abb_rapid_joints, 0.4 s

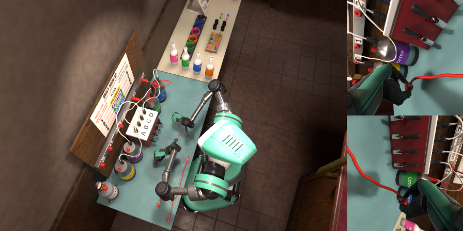R joints 88 68 -121 132 9 -85 51, 410 -318 146, 15 -73 -66, 96 27 -8, 5, tips 15 34 124, 15 62 125, 7 45 62, -10 43 56, -22 42 51. L joints 70 21 -101 104 19 -103 79, 446 61 105, 9 49 -87, -100 0 -10, 6, tips 15 -30 124, 16 -58 126, 7 -44 66, -10 -40 58, -21 -40 53. Torso joints 294. Base. Camera 108 473 1857, 18 -41 -89, -95 -32 -4
T_ROB_R: MoveAbsJ [87.7,67.6,-120.5,131.7,8.8,-85.2,51.2], vmax, fine, tool0;
T_ROB_R: g_MoveTo 4.6;
T_ROB_R: Set_thumb [14.6,34.2,123.9];
T_ROB_R: Set_index [15.4,62.3,124.6];
T_ROB_R: Set_middle [6.9,45.4,62.2];
T_ROB_R: Set_ring [-10.3,43.2,56.1];
T_ROB_R: Set_little [-22.0,42.0,50.6];
T_ROB_L: MoveAbsJ [70.3,20.6,-100.8,103.7,18.7,-102.9,79.2], vmax, fine, tool0;
T_ROB_L: g_MoveTo 6.1;
T_ROB_L: Set_thumb [14.5,-30.0,124.1];
T_ROB_L: Set_index [16.1,-58.1,125.6];
T_ROB_L: Set_middle [6.7,-44.2,66.2];
T_ROB_L: Set_ring [-9.6,-40.4,58.4];
T_ROB_L: Set_little [-21.1,-39.9,52.9];
Set_torso [294.0];
Set_base [0.0,0.0,0.0];

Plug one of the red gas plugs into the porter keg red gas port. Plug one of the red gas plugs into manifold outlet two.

T_ROB_R: MoveAbsJ [98.1,64.7,-113.6,137.1,23.1,-85.2,33.5], vmax, fine, tool0;
T_ROB_R: g_MoveTo 0.0;
T_ROB_R: Set_thumb [19.3,68.1,107.0];
T_ROB_R: Set_index [22.4,29.1,108.3];
T_ROB_R: Set_ring [-10.6,42.6,55.9];
T_ROB_R: Set_little [-21.3,41.1,51.2];
T_ROB_L: MoveAbsJ [71.4,31.6,-91.5,116.7,20.9,-102.6,86.0], vmax, fine, tool0;
T_ROB_L: g_MoveTo 0.0;
T_ROB_L: Set_thumb [20.1,-66.5,107.3];
T_ROB_L: Set_index [23.2,-22.1,104.6];
T_ROB_L: Set_middle [6.8,-45.3,63.2];
T_ROB_L: Set_ring [-10.6,-42.0,56.4];
T_ROB_L: Set_little [-21.2,-41.0,51.4];
